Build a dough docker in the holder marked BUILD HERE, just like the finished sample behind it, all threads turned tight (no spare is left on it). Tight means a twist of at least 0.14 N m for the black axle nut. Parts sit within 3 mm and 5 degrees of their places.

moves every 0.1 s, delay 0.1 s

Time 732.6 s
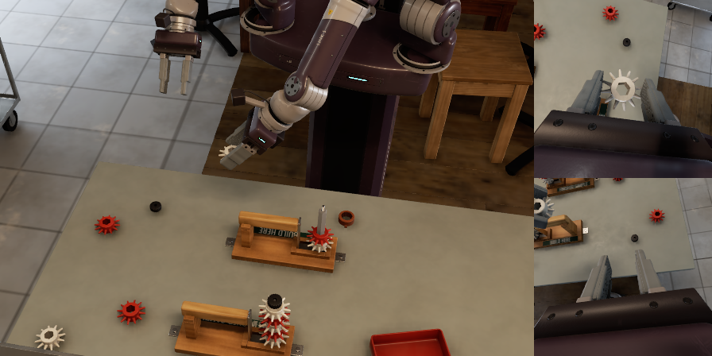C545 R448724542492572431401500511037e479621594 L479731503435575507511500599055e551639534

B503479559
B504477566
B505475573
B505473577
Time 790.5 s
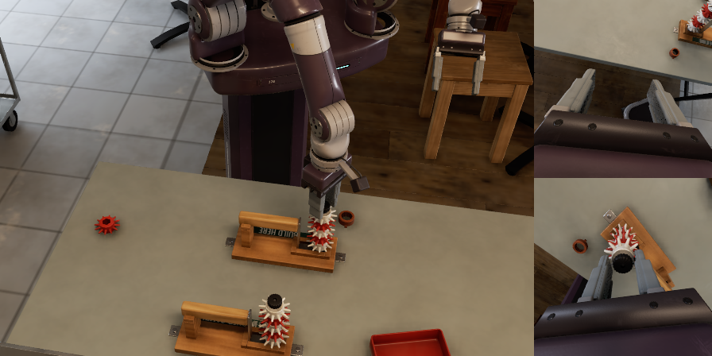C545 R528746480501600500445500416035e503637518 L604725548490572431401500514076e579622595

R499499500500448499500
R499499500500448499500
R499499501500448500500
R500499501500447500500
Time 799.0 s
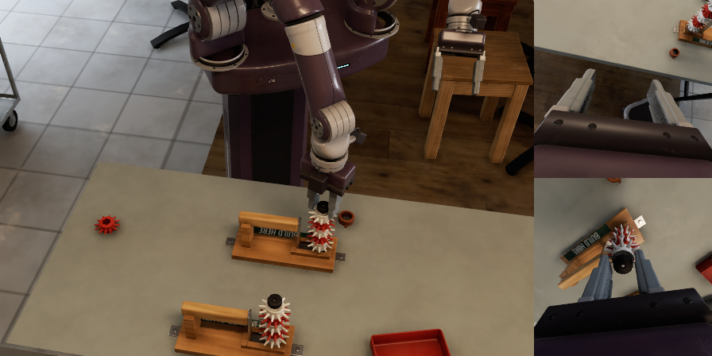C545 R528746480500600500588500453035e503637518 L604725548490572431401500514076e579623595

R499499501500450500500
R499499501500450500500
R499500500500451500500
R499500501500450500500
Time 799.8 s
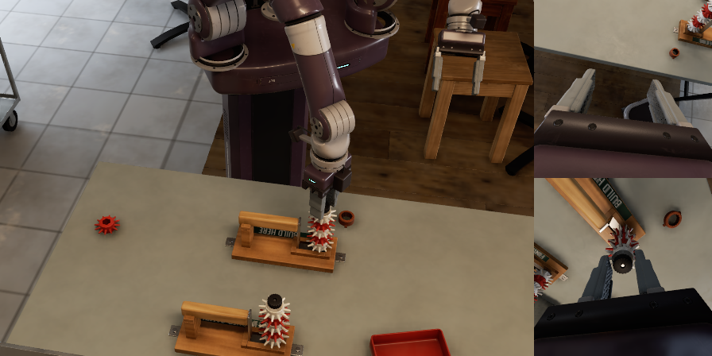C545 R528747480500600500557500582035e503637518 L604725548490572431401500514076e579623595

hold
R499499500500501500465
hold
hold
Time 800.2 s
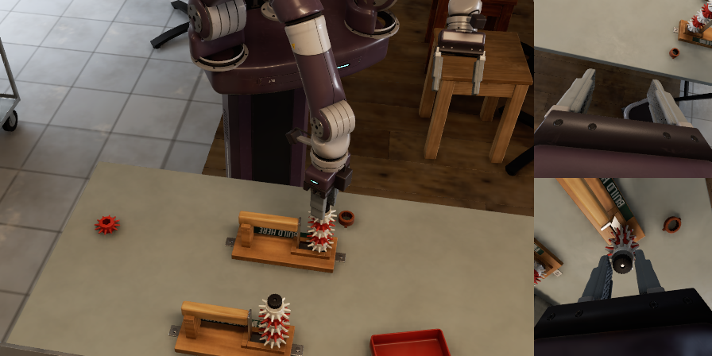C545 R528746480500600500556500583025e503637518 L604725548490572431401500514076e579623595

hold
R499499501500503500500
R499499501500520500500
R499500501500538500500
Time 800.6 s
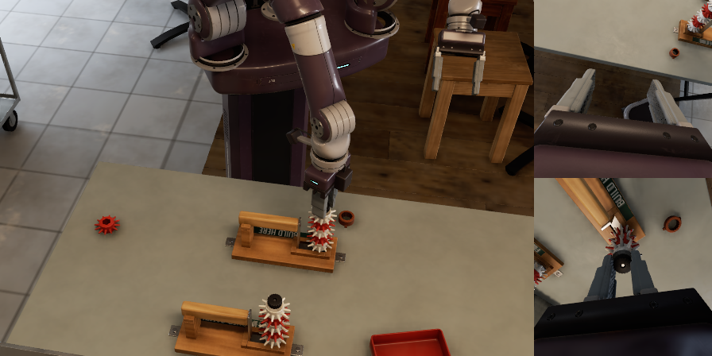C545 R528746480500600500560500580025e503637518 L604725548490572431401500514076e579623595

R499500501499547500500
R499500501499548500500
R499500501500548500500
R499500501500548500500
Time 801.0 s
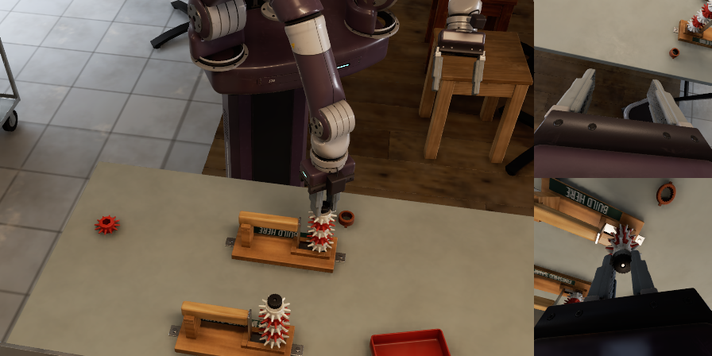C545 R528746480501600500597499525025e503637518 L604725548490572431401500514076e579623595

R499500501500549500500
R499500501500548500500
R499500501500548500500
R499500501500548501500
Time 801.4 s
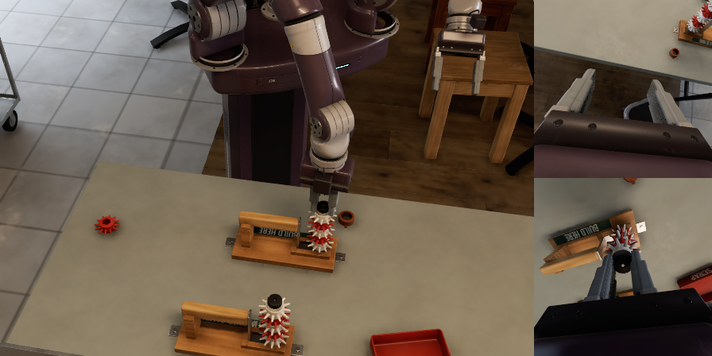C545 R528746480501600500589499455025e503637518 L604725548490572431401500514076e579623595

R499500501500549501500
R499500501500549500500
R499500501500548500500
R499500501500545500500
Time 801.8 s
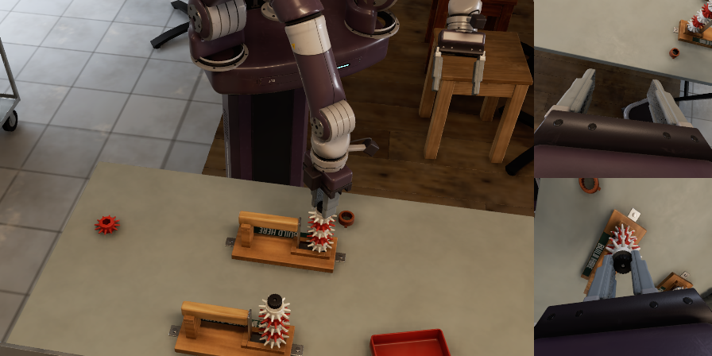C545 R528747480501600500538499407025e503637518 L604725548490572431401500514076e579623595

R499499501500529500500
R498499501500512500500
hold
hold
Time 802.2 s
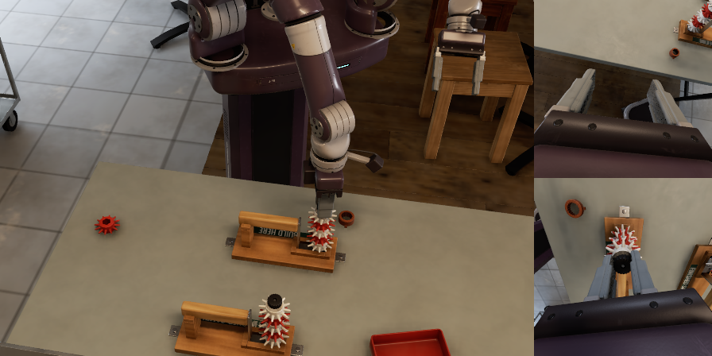C545 R528747480501600500504500400025e503637518 L604725548490572431401500514076e579623595

R499499501500500500525
hold
hold
hold
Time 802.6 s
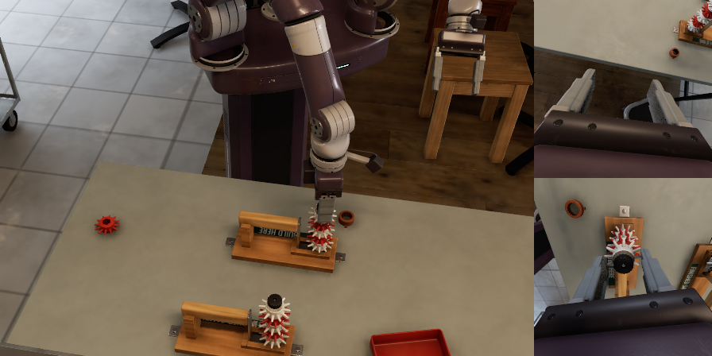C545 R528747480501600500504500400050e503637518 L604725548490572431401500514076e579622595

hold
R499497501
R499494501
R498486502499500499500
R497479503498500498500
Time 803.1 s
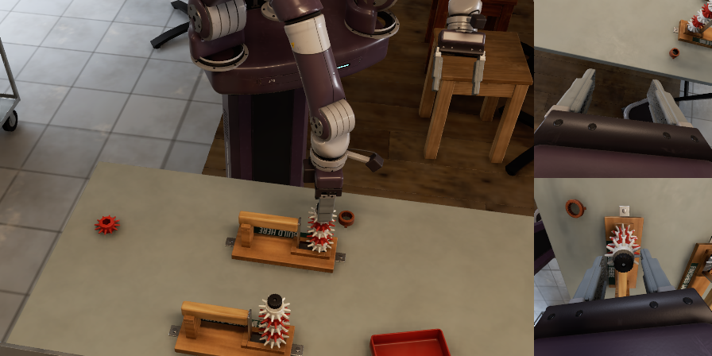C545 R528745480501600500504500400050e502635519 L604725548490572431401500514076e579623595

R495478507494500496500
R492481512490500494500
R490484516487500491500
R489486518486500490500
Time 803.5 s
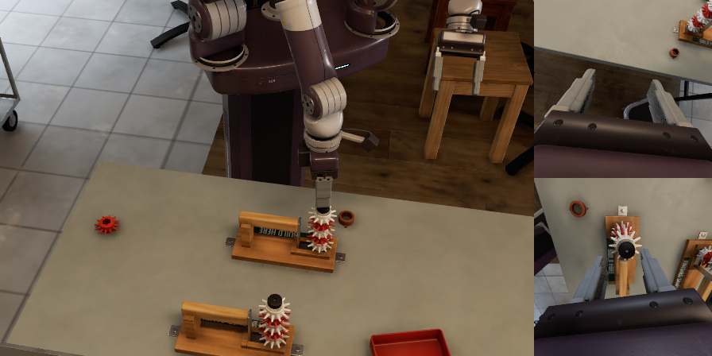C545 R526737483506599491503491400050e498628526 L604725548490572431401499514076e579623595

R489488518486500490500
R490489517487500491500
R491491513490500494500
R494494508493500496500
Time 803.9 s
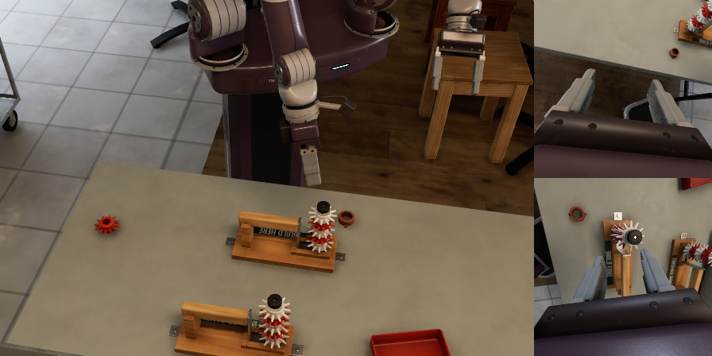C545 R521732491521592468500468405050e488620541 L604725548490572431401500514076e579623595

R497497503e490505515 Le501500500
R498499501e494504508
Re498501501
hold
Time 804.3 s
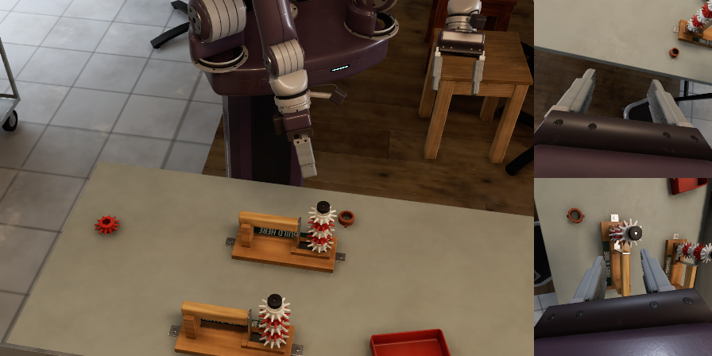C545 R520731492524590464499463407050e486621545 L604725548490572431401500514076e579622595

hold
hold
hold
hold
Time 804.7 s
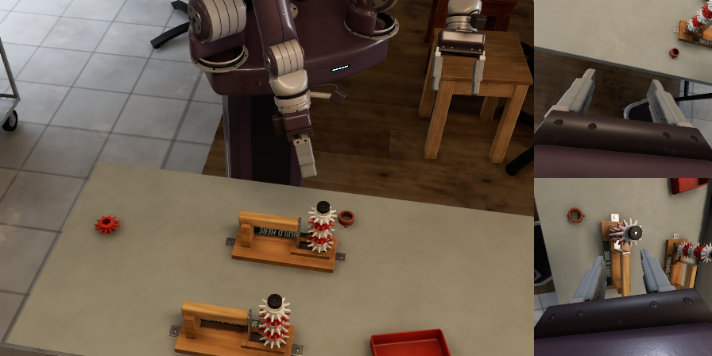C545 R520731492523591465499464407050e486621545 L604725548490572431401500514076e580622595

hold
hold
hold
hold
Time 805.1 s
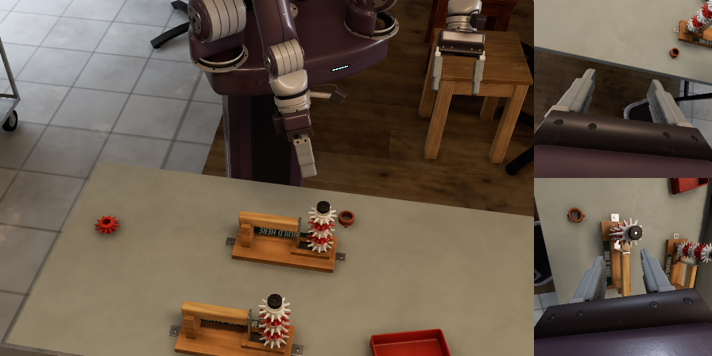C545 R520731492523591465499464407050e486621545 L604725548490572431401500514076e580622595

hold
hold
hold
hold
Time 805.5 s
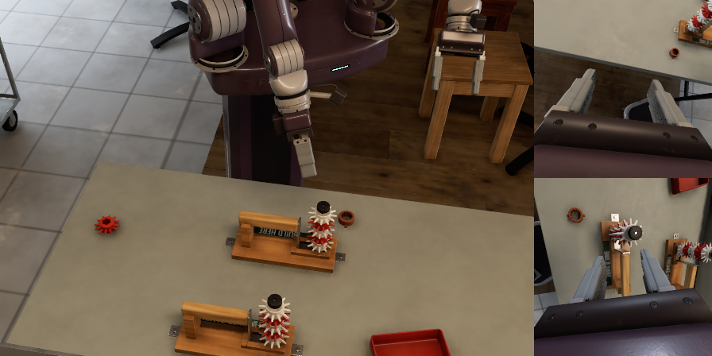C545 R520731492523591465499464407050e486621545 L604725548490572431401500514076e580622595

done
